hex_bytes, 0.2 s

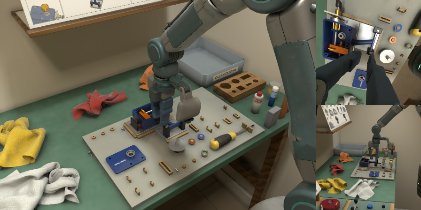R 21 600 708, -1 100 0, 57 1 -82, 20. Base. Camera 695, 0 60 80, 100 0 0

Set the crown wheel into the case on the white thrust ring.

830A0A845800800800C6B800800800
